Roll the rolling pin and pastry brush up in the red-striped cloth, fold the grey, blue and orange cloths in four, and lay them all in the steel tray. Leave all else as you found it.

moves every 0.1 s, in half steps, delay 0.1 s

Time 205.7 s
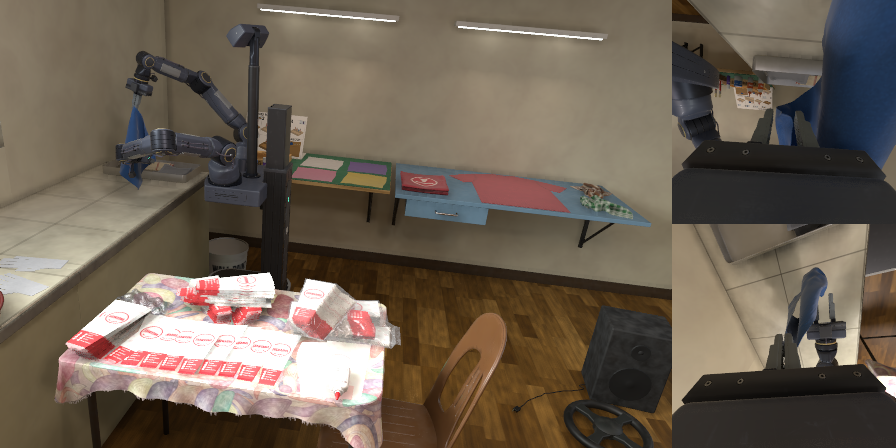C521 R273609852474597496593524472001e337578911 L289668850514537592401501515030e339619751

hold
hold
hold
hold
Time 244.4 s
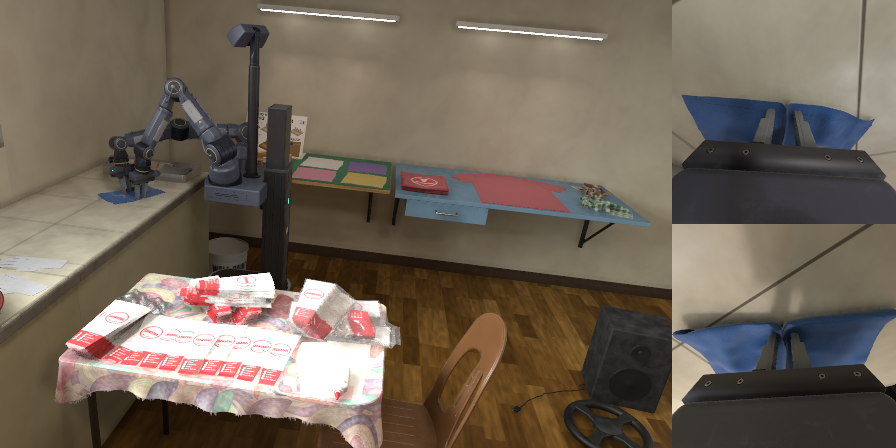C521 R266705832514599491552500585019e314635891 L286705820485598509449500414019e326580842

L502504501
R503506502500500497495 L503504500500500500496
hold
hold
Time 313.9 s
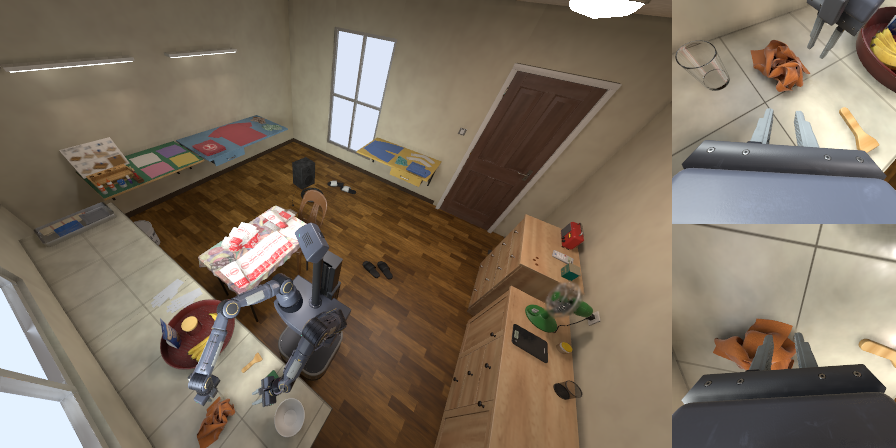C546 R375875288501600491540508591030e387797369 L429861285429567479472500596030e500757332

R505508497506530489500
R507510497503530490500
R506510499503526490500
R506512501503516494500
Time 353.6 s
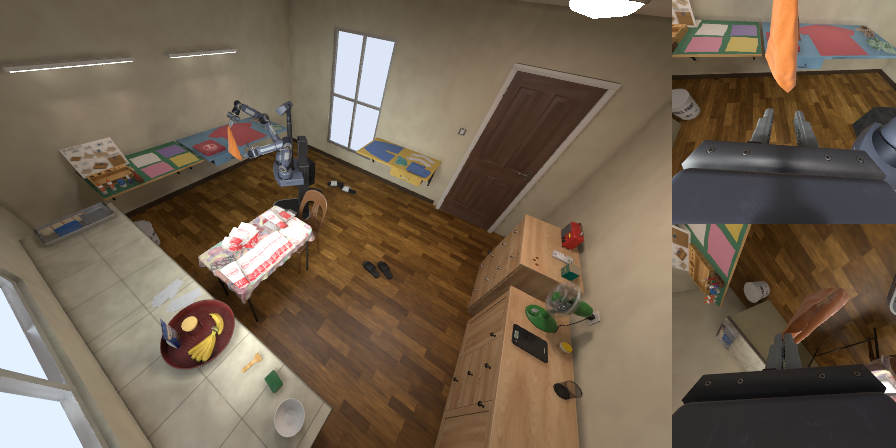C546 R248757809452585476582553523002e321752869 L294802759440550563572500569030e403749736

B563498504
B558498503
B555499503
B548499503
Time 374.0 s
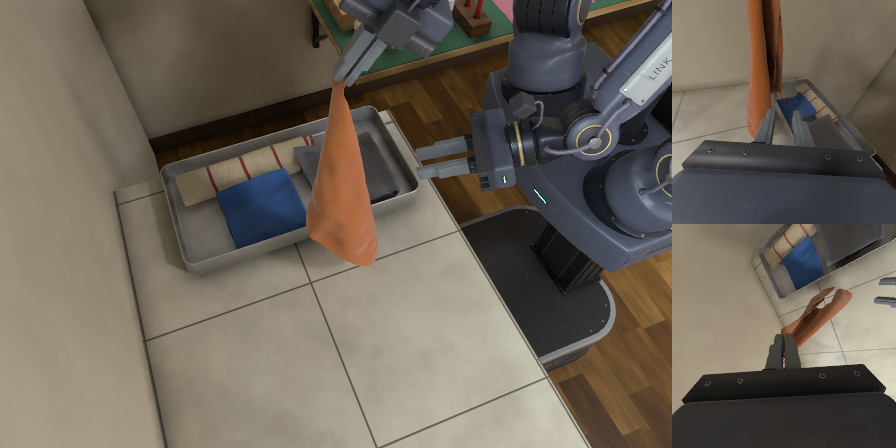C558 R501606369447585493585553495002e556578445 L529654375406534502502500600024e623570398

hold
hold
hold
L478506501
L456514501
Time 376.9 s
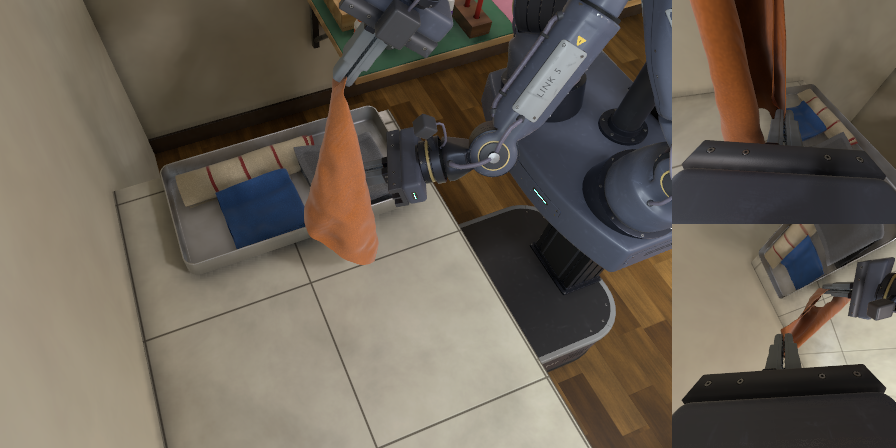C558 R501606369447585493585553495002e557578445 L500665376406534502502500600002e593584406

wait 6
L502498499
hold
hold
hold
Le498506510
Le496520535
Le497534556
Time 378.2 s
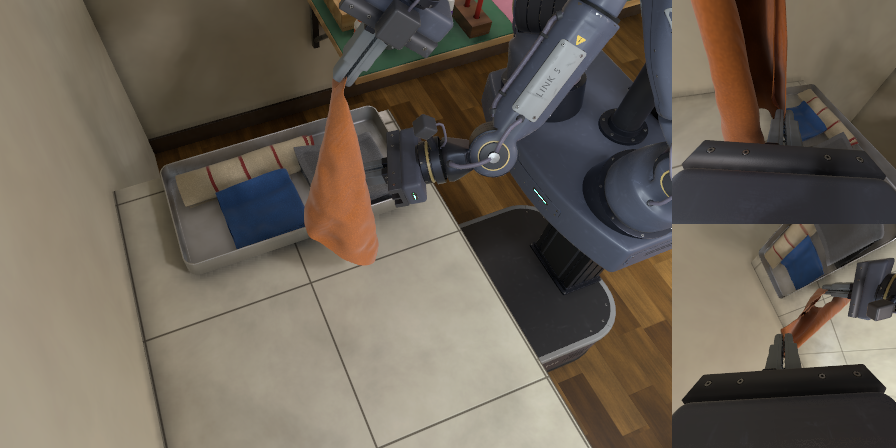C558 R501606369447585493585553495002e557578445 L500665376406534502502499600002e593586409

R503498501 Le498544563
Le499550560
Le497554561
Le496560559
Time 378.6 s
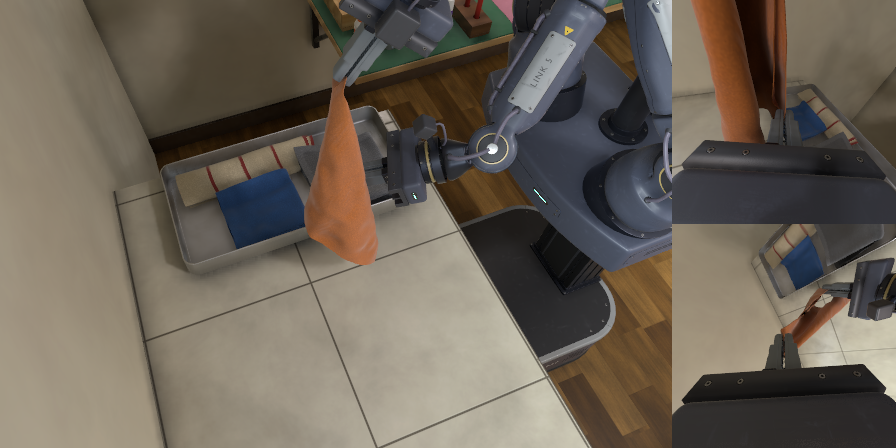C558 R501606369447585493585553495002e557578445 L500665376406534502502499600002e593596422

R500498496497504499500 L510496498499500498500e503544545
R491500486489512496500 L529490491498498492500e521498512
R485500476482518495500 L547484483500496485500e537458485
R483500473479520492500 L553482482501496482500e544442471
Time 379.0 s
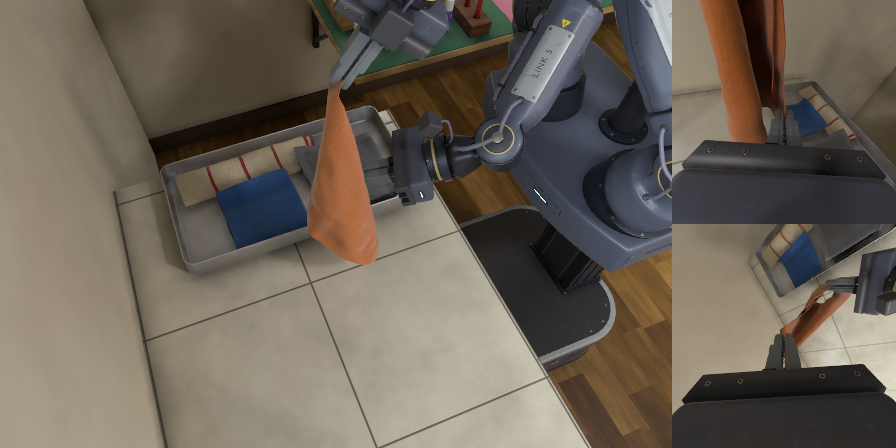C558 R499607367449585491585550484002e555579442 L505663374408540501501500600002e598597426

R486500475479522492500 L552484483501498482500e546440466
R486502480479522492500 L549484482499498483500e548442460
R489502481479520492500 L545484479499496483500
R493500485480520494500 L541486479501496482500
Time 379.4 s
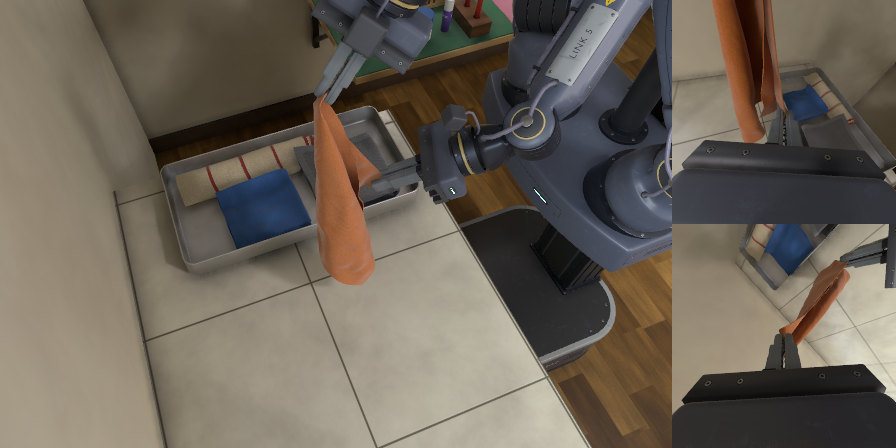C558 R495607362452587485584540464002e553582438 L515660370414552499499500600002e608584418

R499500487479522492500 L537484481499498483500
R503500492482522489500 L535482481498504486500
R504502494483522486500 L533482480499508487500
R504504494482522484500 L533484480499510487500
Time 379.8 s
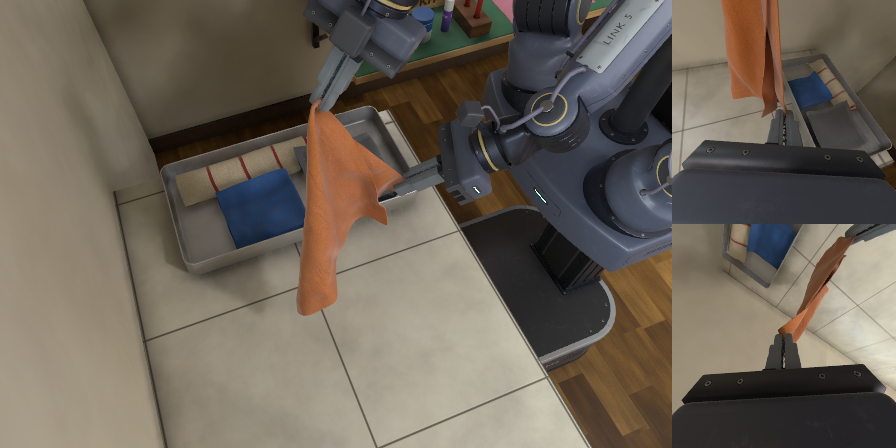C558 R495608359457588480578525443002e552583437 L523656365421562501502501600002e618573405

R505502496483522483500 L531484481499510487500
R505502497483522483500 L531482481499510487500e528486469
R505502496483522483500 L531482481499510487500e514498498
R505502497482522484500 L531484481497510488500
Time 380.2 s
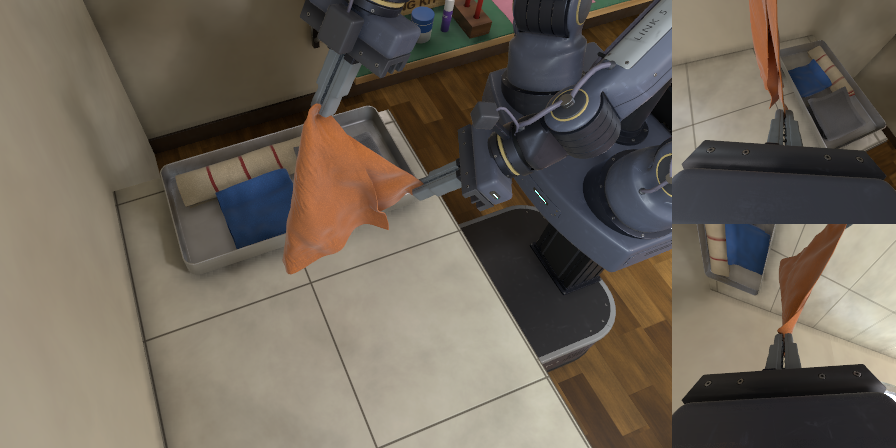C558 R495609358465590475570507429002e551584437 L530652360428569506509501600002e624570398

R505502497482522484500 L529484482497510488500
R505502497482522484500 L529482482499510487500
R505504496483522483500 L528482480499510487500
R505504496483524483500 L526484479499510487500
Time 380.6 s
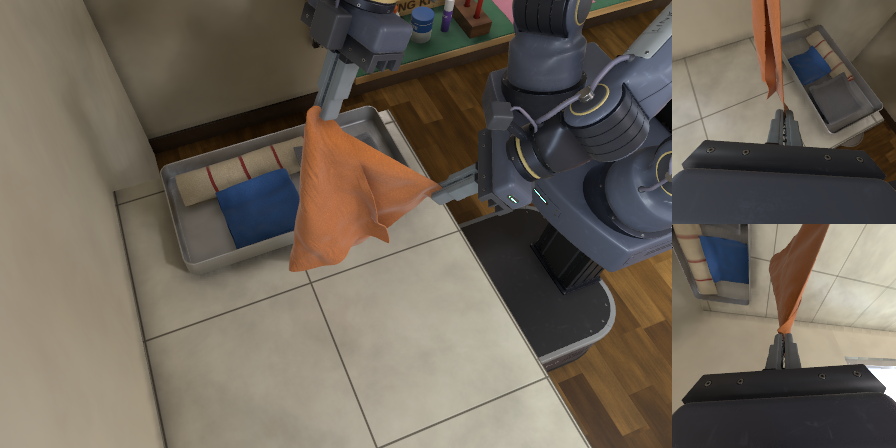C558 R496610357471591469558492419002e549585439 L535649357434574510516501599002e626570398

R505504496484522485500 L524484480499510487500
R504502498484522485500 L523484478499510487500
R505502497482522484500 L524484476499510487500
R505502496482522484500 L522484476499510487500
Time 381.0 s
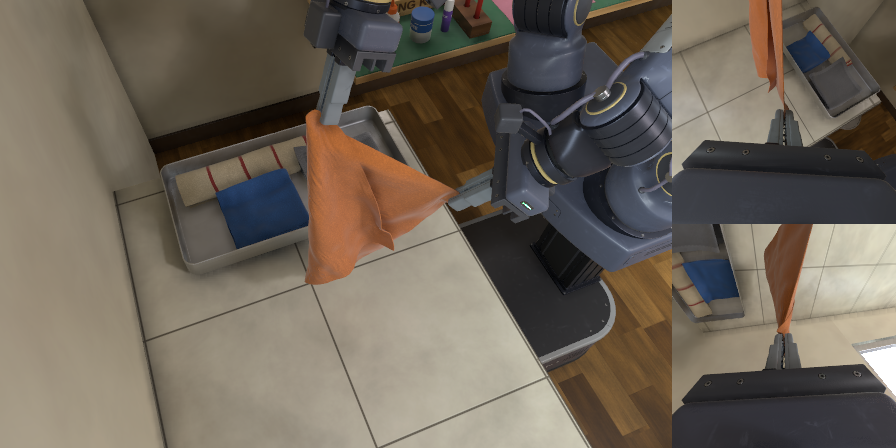C558 R497611356476590463542475413002e548584442 L540646352442580513523501597002e625569396

R503502497483522483500 L520484477498510490500
R507504497487522482500 L519484474496512491500
R511504499491522480500 L518482472494516492500
R512506501491522480500 L517482470492516493500
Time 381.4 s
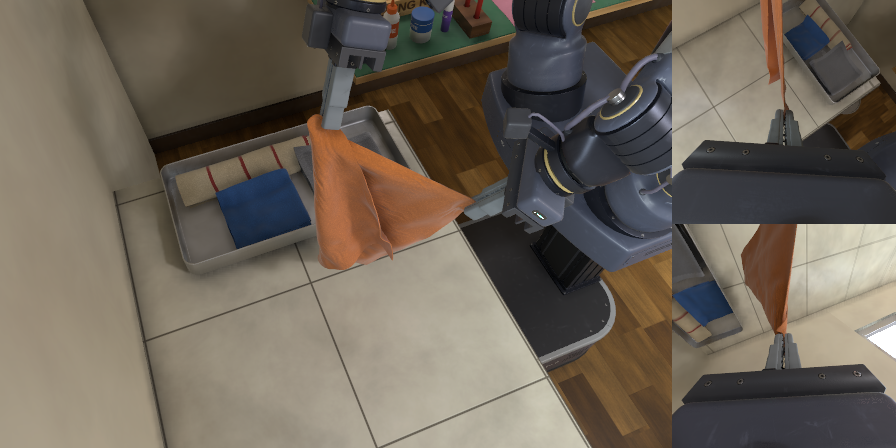C558 R498612355481589458523462410002e547584444 L544643346450585516532501595002e623568392

R512506503491522480500e490504511 L518482467493516494500
R515506504490522478500 L518482467492516493500
R517506503490522478500 L518482467492516493500
R520506504491522480500 L517482466492516493500
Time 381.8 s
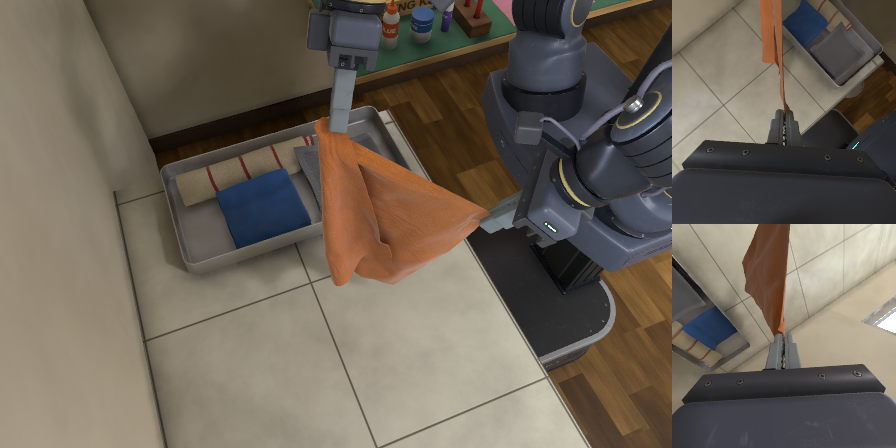C558 R501614356488588453498453412002e546584447 L548638337457589517545505589002e622567386

R522504505491522480500 L517482466495516494500
R521506508492522477500 L517482466495516494500
R523506507492522477500 L515484466492516493500
R523508507491522480500 L514484469492514493500
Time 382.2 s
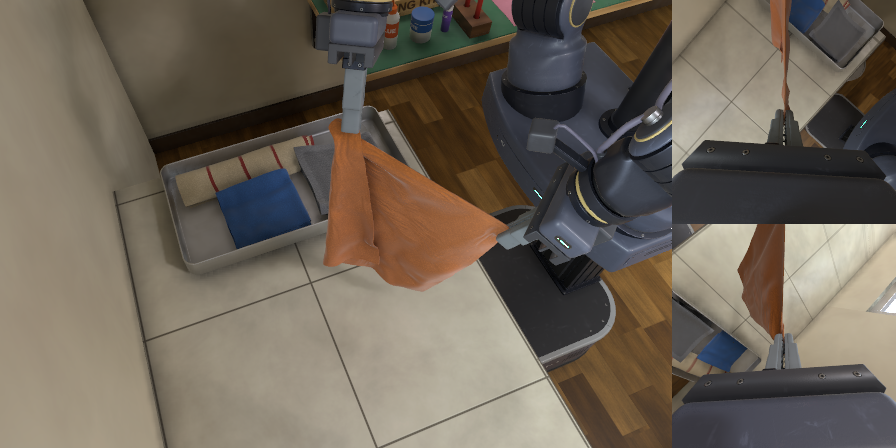C558 R505615357494586450478450416002e547583452 L551635331463591517554506584002e621566380

R524506509491522480500 L513484470493514494500e474502488
R526506508490522478500 L511484471493516494500e466504494
R525506506490522478500 L508486474492516493500e471504489
R523508507491520480500 L509488476494516492500e476506487
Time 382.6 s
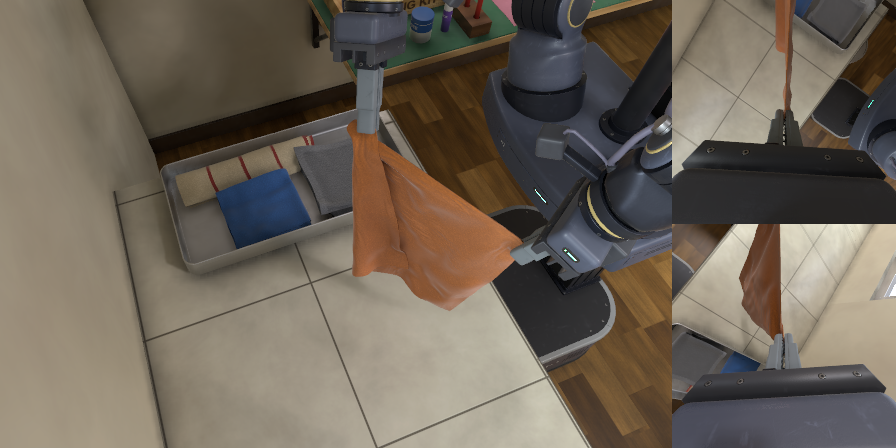C558 R510617358498583444456449426002e549580458 L552632324470594516564507577002e616567377

R525506506491520480500 L509488481495516494500e475506489
R525506506490522478500 L505490482493516494500e473506495
R525506506491522480500 L502492486492516493500e470506496
R525506506493522481500 L499492489495520494500e465510496
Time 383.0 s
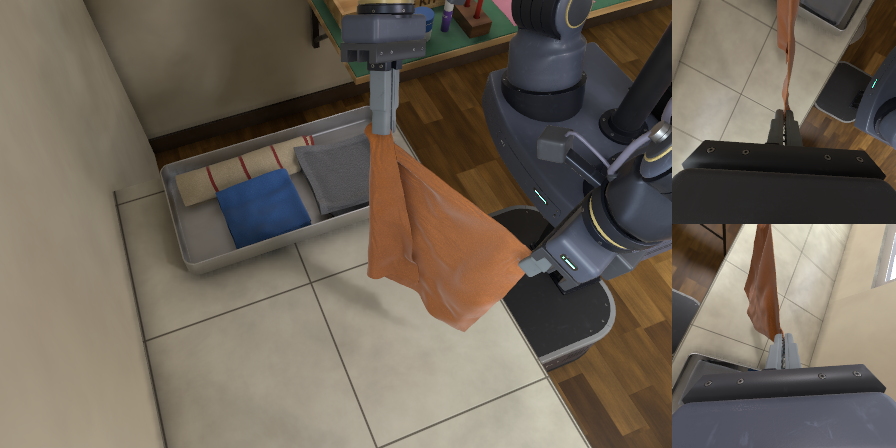C558 R515619359501579439438453438002e551578464 L553630320477596515573507568002e610568376

R525506506495522480500 L498492490496524495500e466510494
R525506506493520479500 L497492488497526497500e476508487
R528508507493520479500 L494492487497524497500e484506481
R529508506493522481500 L492494488494524496500
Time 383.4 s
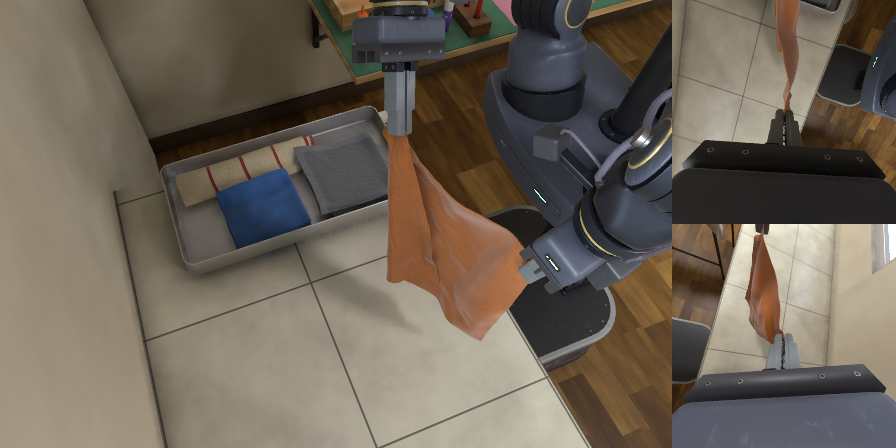C558 R520621360503575434422461451002e555576468 L552629317483597516584506553002e605570373

R529508506495522480500 L490494487494524496500
R529506506494522478500 L487492486496526495500
R529508506493522479500 L486494484497526497500
R532508507493522481500 L486494484497524497500
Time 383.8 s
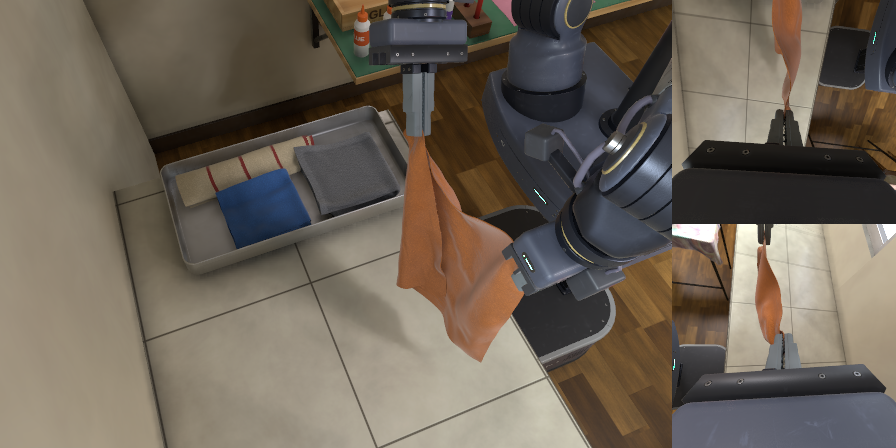C558 R526623361503572431410472467002e559574472 L549628313489598515593505536002e601572369

R534506506493522481500 L484494485496524495500
R534508506493522481500 L483494486494524496500
R534510506495522480500 L480496485495526498500
R535508508494522478500 L480496485497526497500
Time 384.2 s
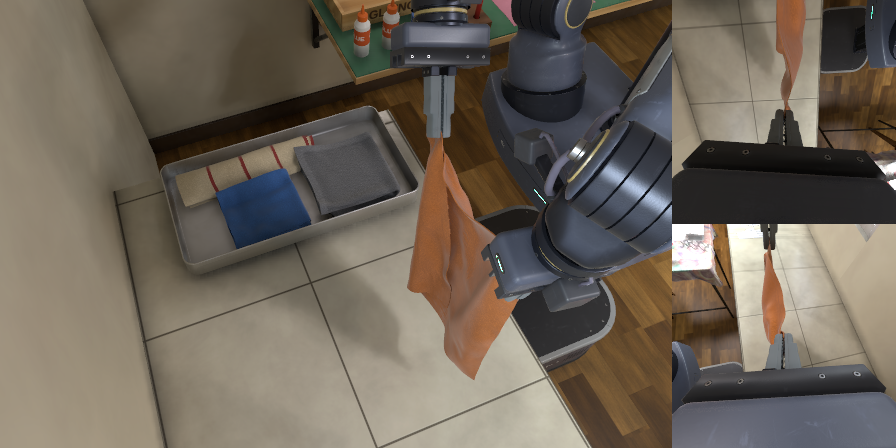C558 R533625362501568427402485484002e564572476 L545627310494599513598503518002e596574364

R535508508493520479500 L480498485496524495500
R535508508493520481500 L478498486494524496500
R531508505494518483500 L480498490497522497500
R519504502498510490500 L491498495497512499500
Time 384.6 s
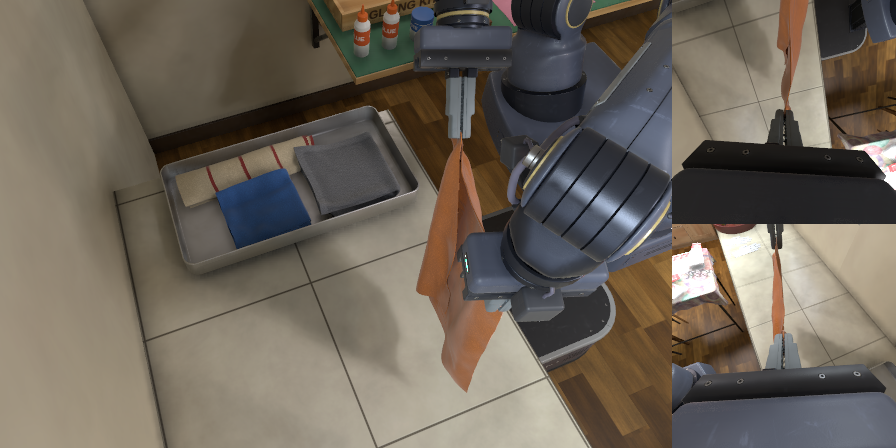C558 R540627364500565424400499499002e569571479 L540627307500599511600500500002e590578360

hold
hold
R501498502
hold
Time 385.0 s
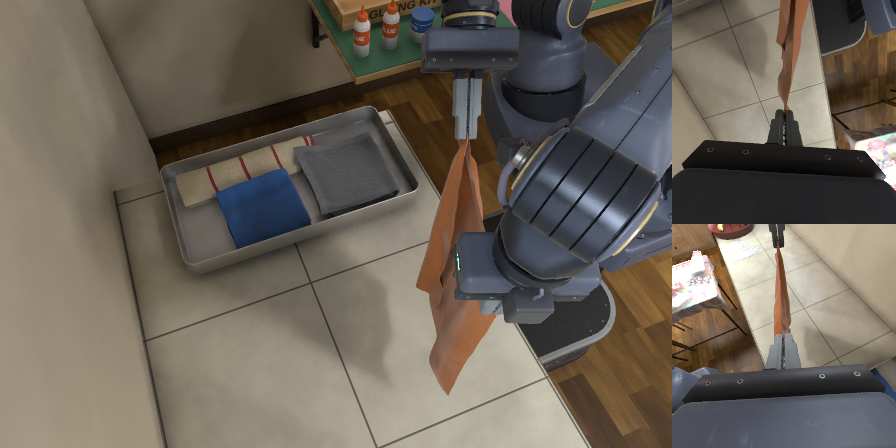C558 R540627363500565424400500500002e569571479 L540627307500600510600500499002e590578360

hold
hold
hold
hold
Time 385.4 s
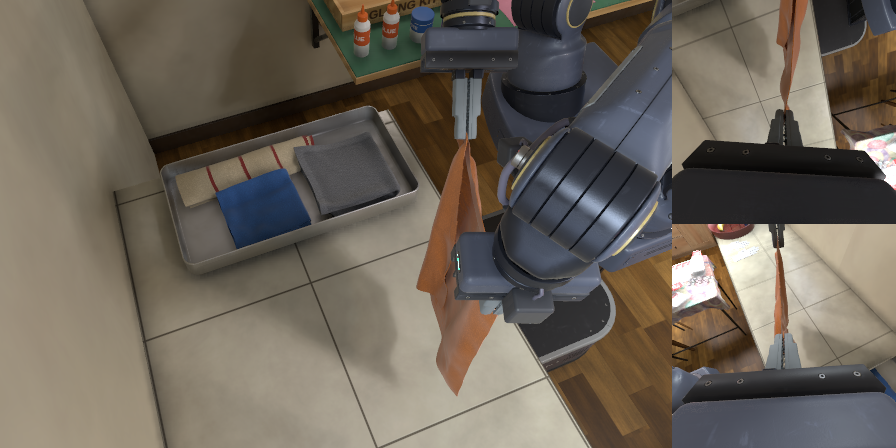C558 R540627364500565424400500500002e569571479 L540627307500599510600500499002e590578360

hold
hold
hold
hold
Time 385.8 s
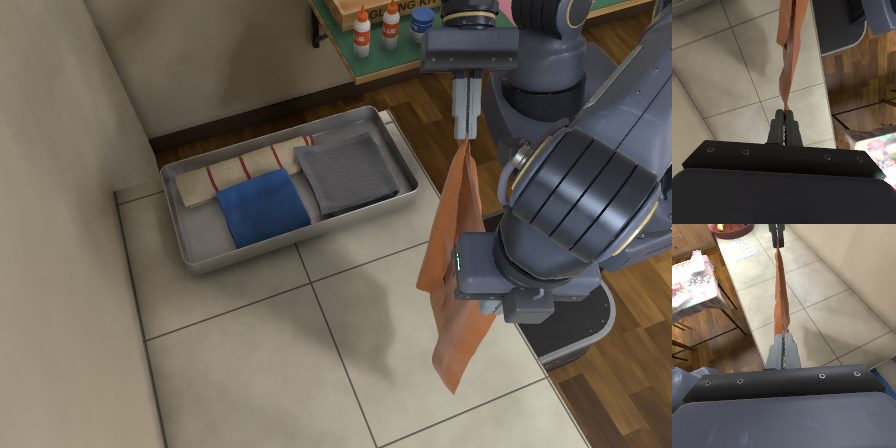C558 R540627363500565424400500500002e569571479 L540627307500599510600500499002e590578360

hold
hold
hold
hold
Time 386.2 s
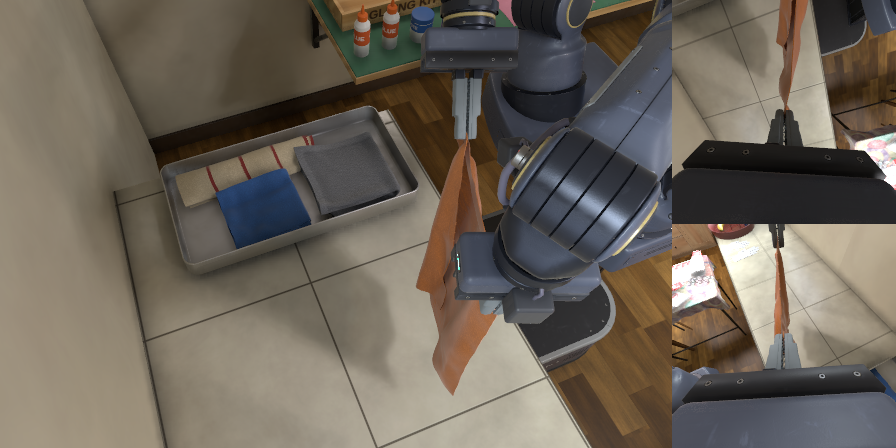C558 R540627363500565424400500500002e569571479 L540627307500599510600500499002e590578360

hold
hold
R503500501498502501500 L501496502
R497510493496502500500 L496482511487500500500
R492520484494500501500 L490466522473500499500e497496556
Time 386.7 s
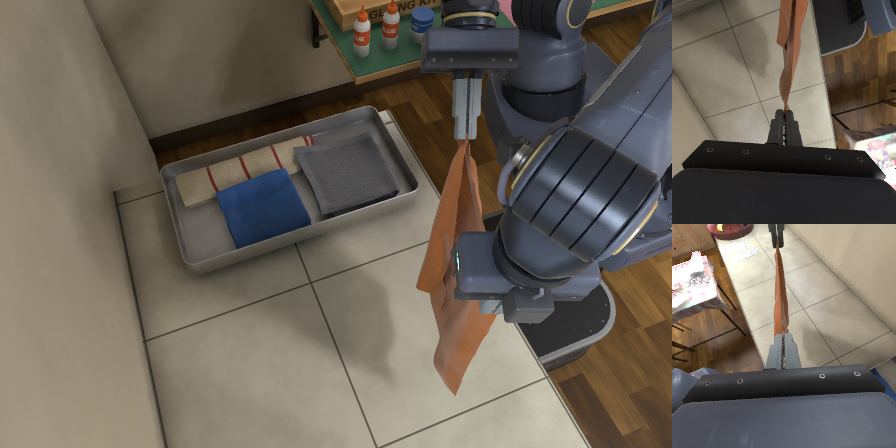C558 R540628363499564423400500501002e569571479 L539625307500600507600500499002e590578362

R489524481491500500500 L488460527467500500500e492500572
R492524482489500501500 L489462525467500500500e488506574
R492522484489500501500 L491464519469500499500e486512570
R492520484489500501500 L491466518469500499500e485516568
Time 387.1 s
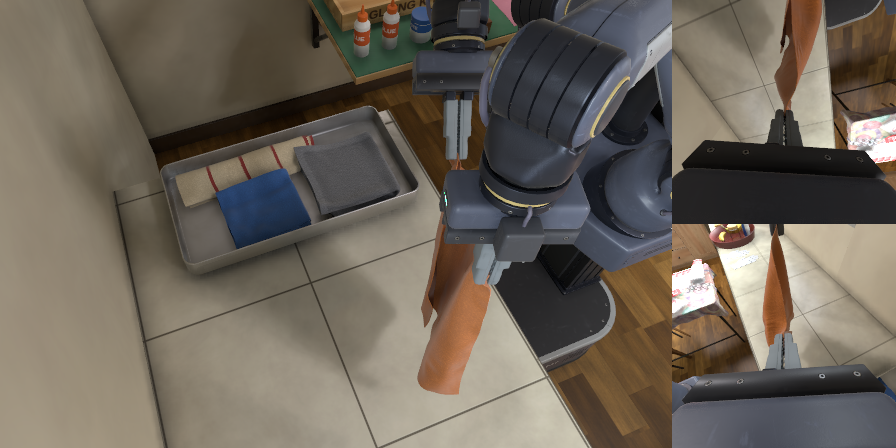C558 R537634358499557418400500501002e563573476 L536616313500598479600500499002e588578378

R493520485491500500500 L492468515467500500500e483522568
R496520486491500500500 L495470513469500499500e482528566
R497520488491500500500 L494472511467500500500e481532564
R497518493489500501500 L494476507468500502500e480536562
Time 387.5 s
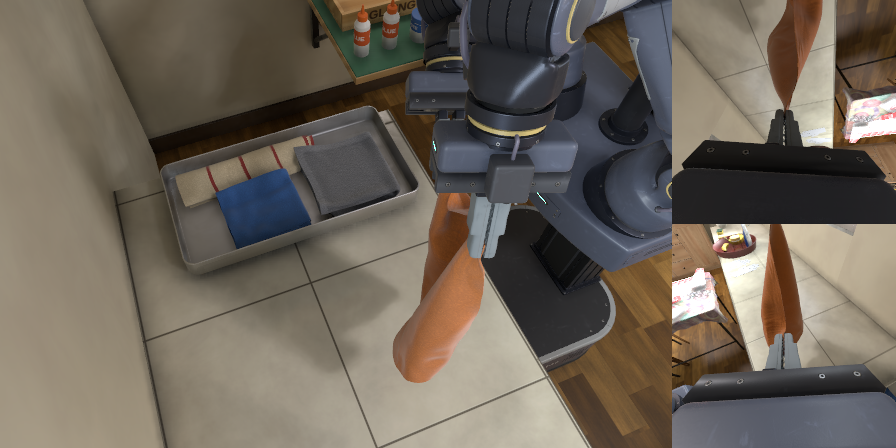C558 R536638355499552415400500501002e555577475 L534611315500591459600500500002e585584393

R499516494489500501500 L498480505470500501500e477542559
R500516496491500500524 L499482503469500499500e478542552
R501518497494500501500 L498484501473502499500e486534542
R502516499494500501500 L500486500480500500500e493522528
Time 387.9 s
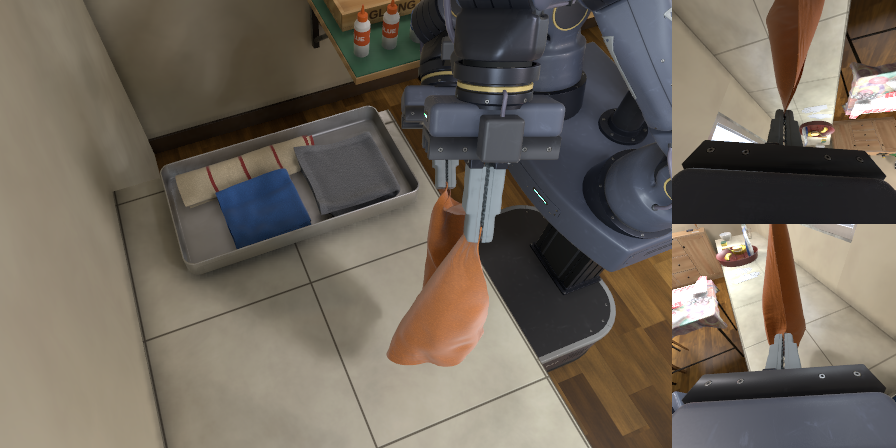C558 R535642354499546411400500501002e547582477 L533607316500580440600500499002e581592404

R504514500496500500500 L501490497485500500500e496516520
R503514501496500500500 L501492497485500500500e495516518
R502514499496500500500 L499492498485500500500
R503512501496502500500 L499494498487500500500
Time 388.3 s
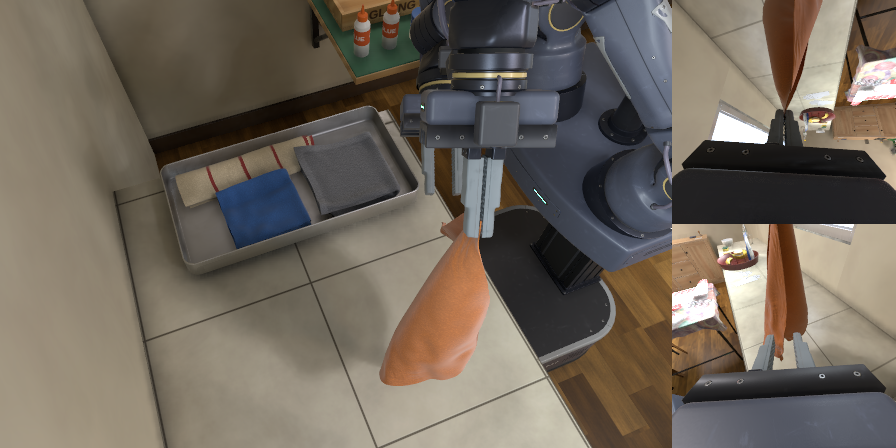C558 R535645354499543410400500501026e541587478 L533605315500572431600500500002e581596409

R506510508494502501500 L498496496489500501500
R506508517494504501500 L499498498491500500500
R507504525494504501500 L499498498494500501500
R510504531492504502500 L499500498494500501500
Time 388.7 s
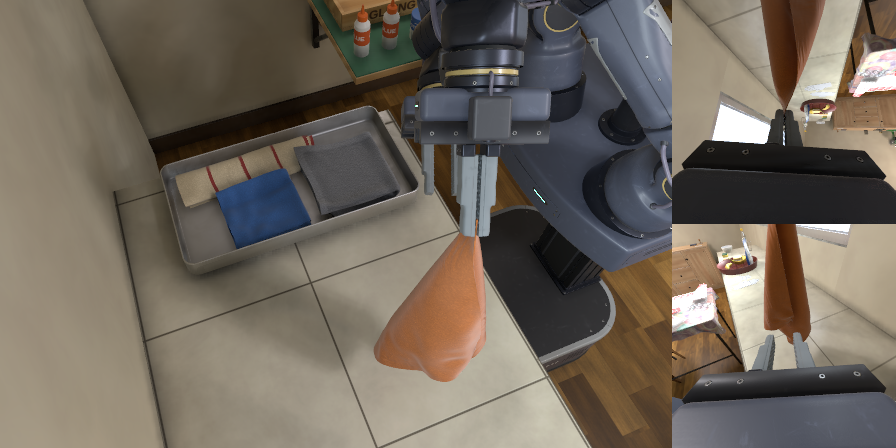C558 R536647358497539408400500503026e537592483 L532605315500567426600500500002e580598411

R508508527491504500500 L499500498494502501500
R507508519493504499500 L499498498496502500500
R505512506496504500500 L503498497497500499500
R504516494498504501500
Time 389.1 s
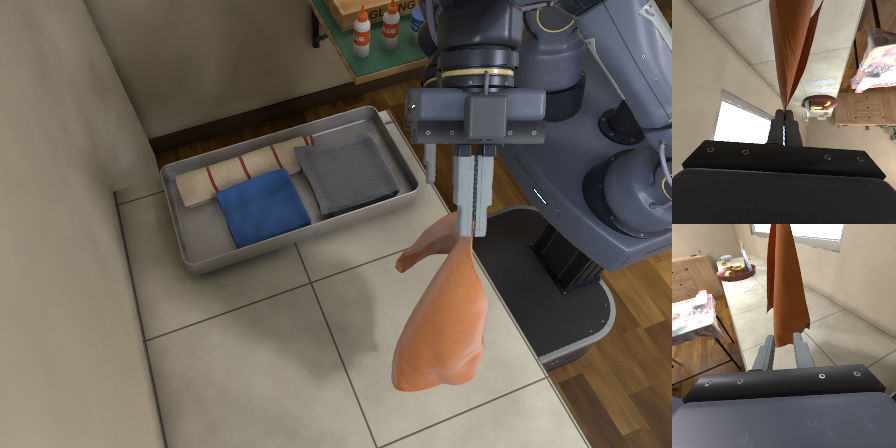C558 R537649362494534406400500507026e533599489 L531605315500565424600500499002e579599412

R502522486
R501526479500502500500
R500528471500504500500
R500528467
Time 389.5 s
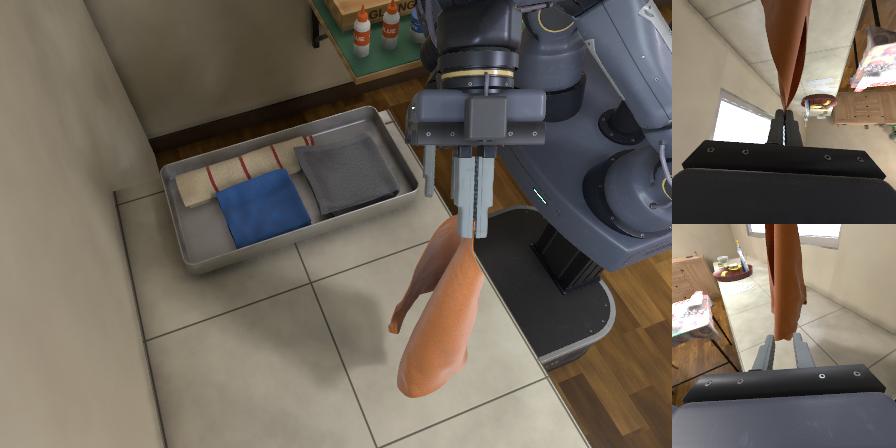C558 R537655358492534406400500509026e528604483 L531605315500564424600499500002e579600412

R501518478
L503498501
hold
hold
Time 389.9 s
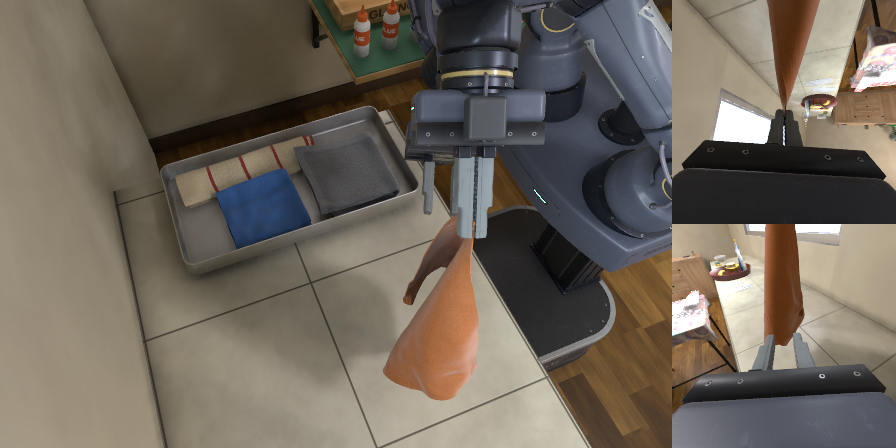C558 R536657355491534406400500509026e525607480 L531605315500565424600499500002e579600412

hold
hold
hold
hold
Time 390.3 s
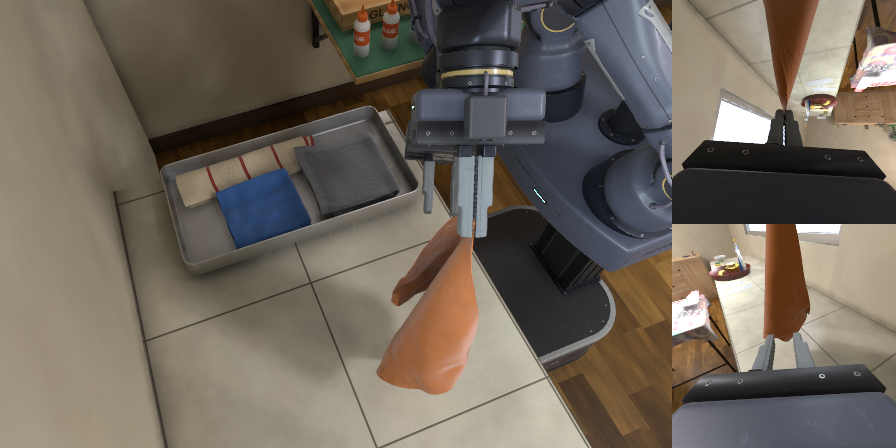C558 R536657355491534406400500509026e526607480 L531605315500565424600499500002e579600412

R502500499
hold
hold
hold
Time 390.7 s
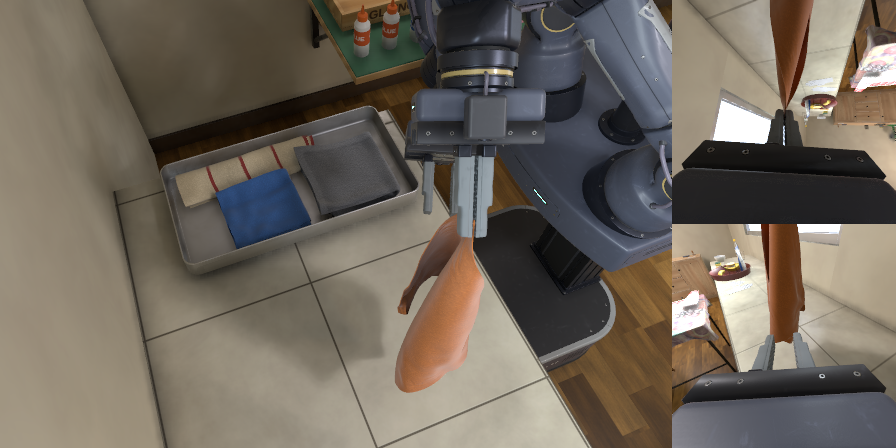C558 R536657355491534406400500509026e525607480 L531605315500565424600499500002e579600412

hold
hold
hold
hold
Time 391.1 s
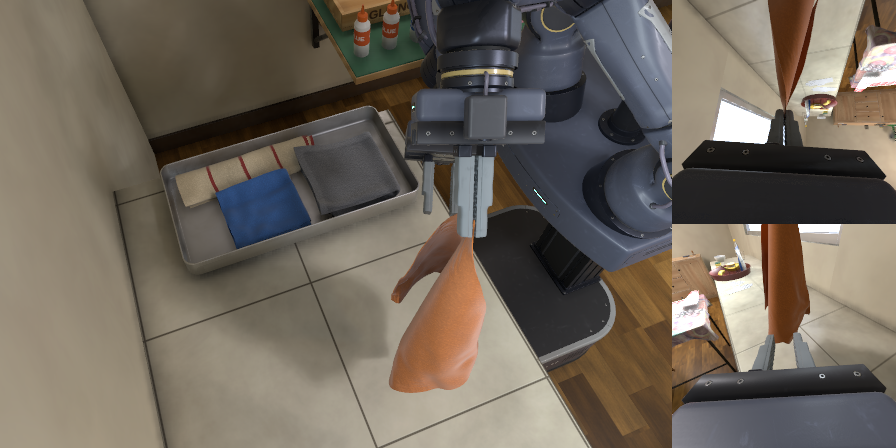C558 R536657355491534406400500509026e525607480 L531605315500565424600499500002e579600412

hold
hold
hold
hold
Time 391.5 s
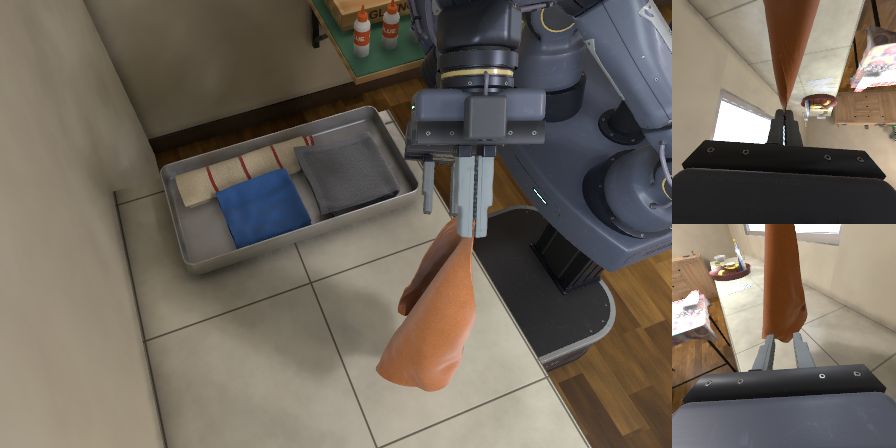C558 R536657355491534406400500509026e525607480 L531605315500565424600499500002e579600412

hold
hold
hold
hold
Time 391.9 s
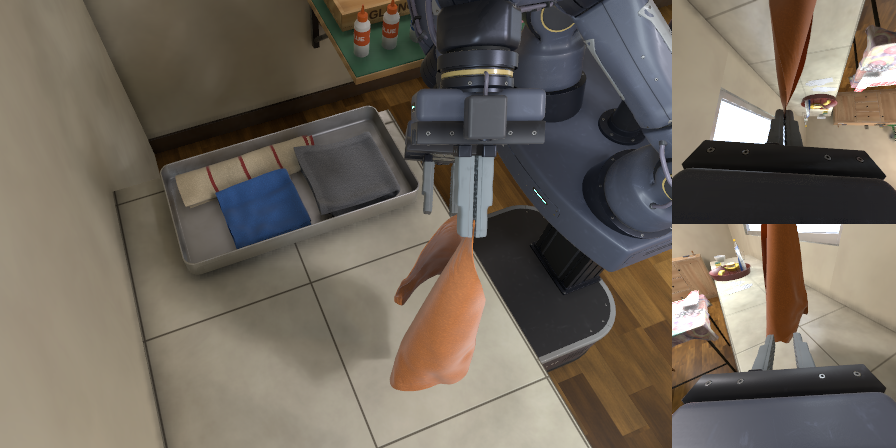C558 R536657355491534406400500509026e525607480 L531605315500565424600499500002e579600412

hold
hold
hold
hold
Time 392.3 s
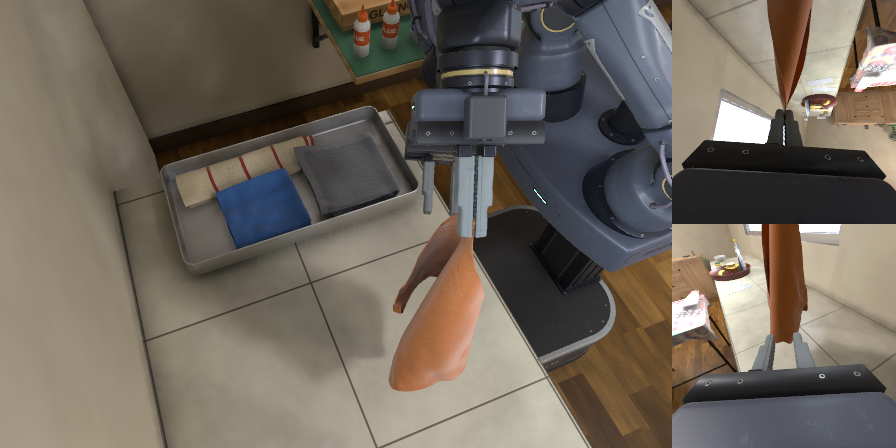C558 R536657355491534406400500509026e525607480 L531605315500565424600499500002e579600412

hold
hold
hold
hold
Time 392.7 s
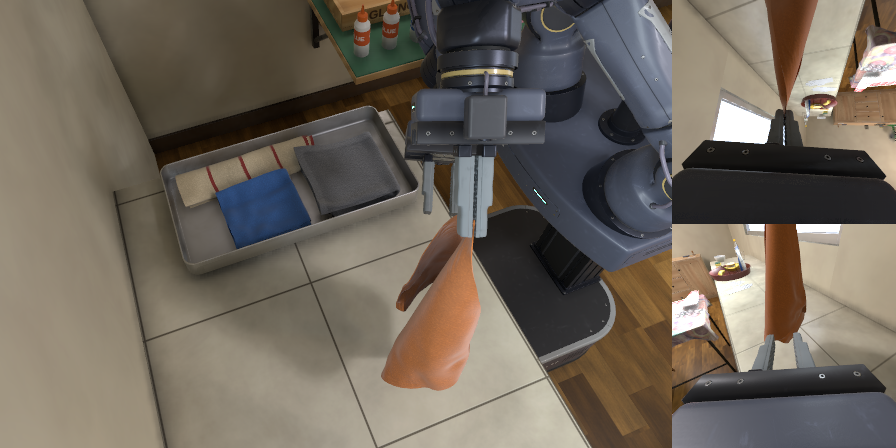C558 R536657355491534406400500509026e525607480 L531605315500565424600499500002e579600412

hold
hold
hold
hold
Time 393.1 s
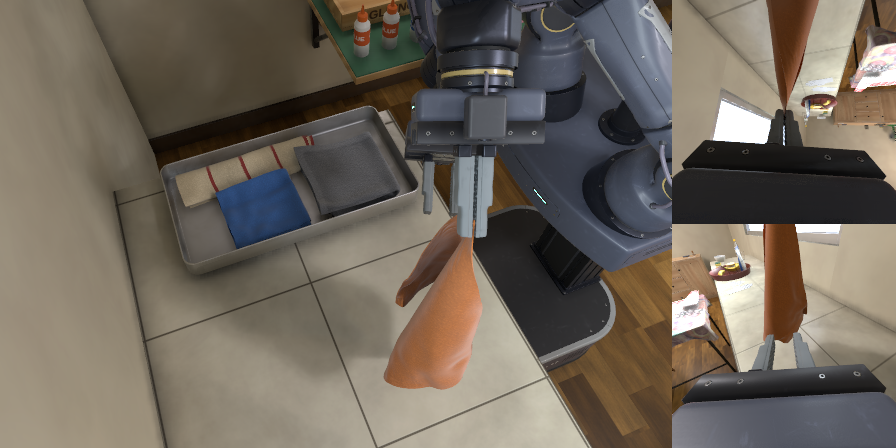C558 R536657355491534406400500509026e525607480 L531605315500565424600499500002e579600412

hold
hold
hold
hold
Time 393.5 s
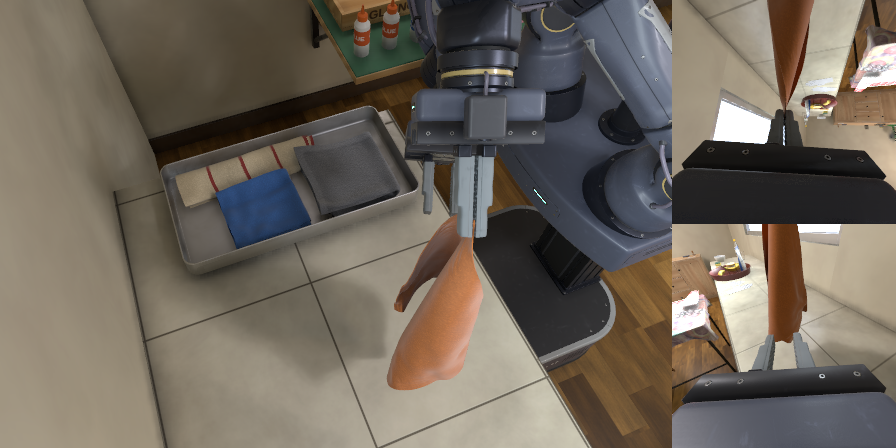C558 R536657355491534406400500509026e525607480 L531605315500565424600499500002e579600412

hold
hold
hold
hold
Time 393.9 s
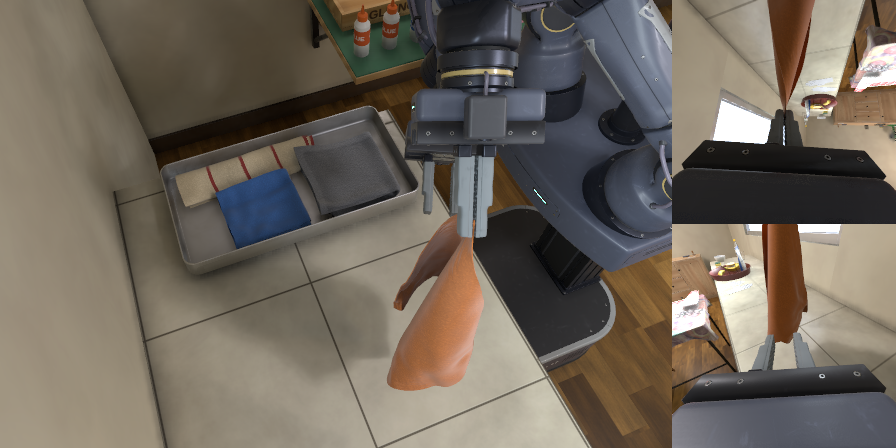C558 R536657355491534406400500509026e525607480 L531605315500565424600499500002e579600412

hold
hold
hold
hold
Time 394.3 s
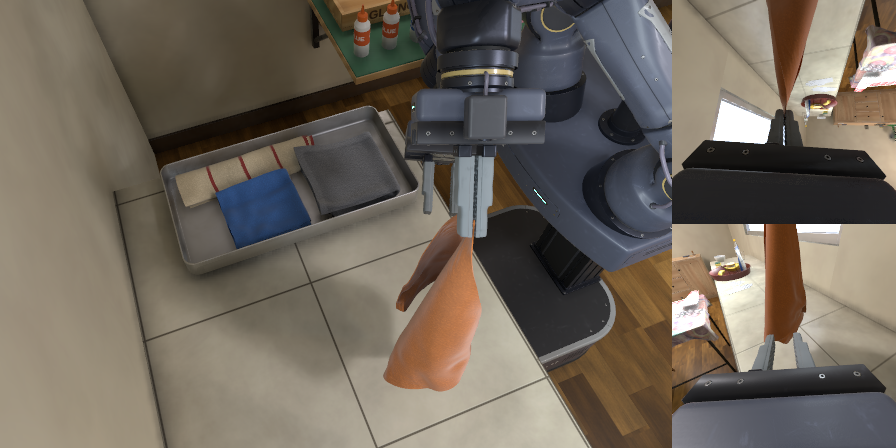C558 R536657355491534406400500509026e525607480 L531605315500565424600499500002e579600412

hold
hold
hold
hold
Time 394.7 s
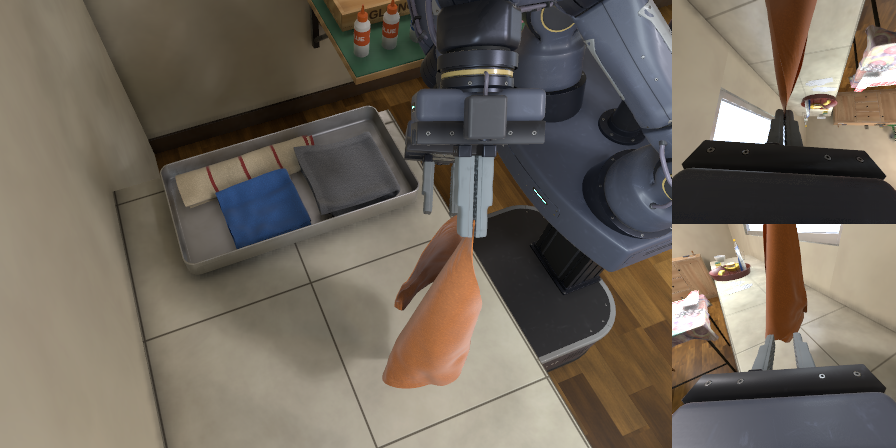C558 R536657355491534406400500509026e525607480 L531605315500565424600499500002e579600412

hold
hold
hold
hold
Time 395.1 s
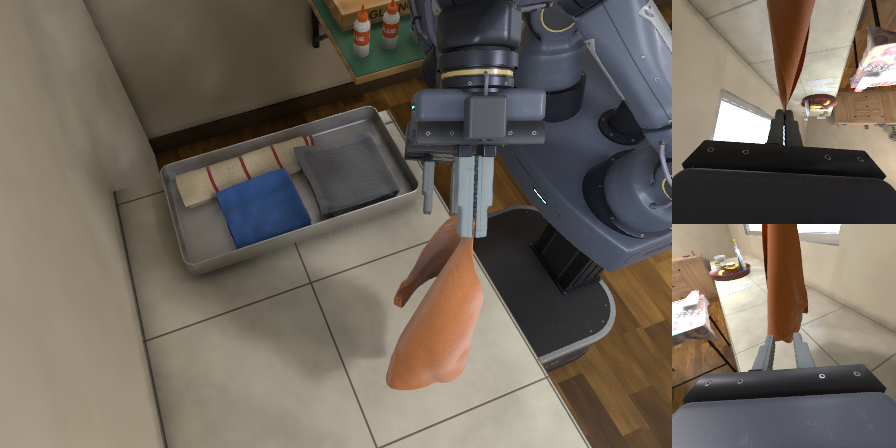C558 R536657355491534406400500509026e525607480 L531605315500565424600499500002e579600412

hold
hold
hold
hold
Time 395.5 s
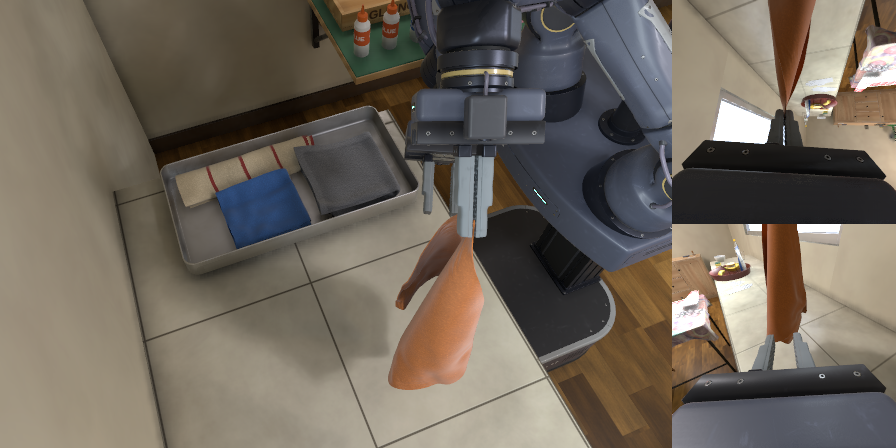C558 R536657355491534406400500509026e525607480 L531605315500565424600499500002e579600412

hold
hold
hold
hold
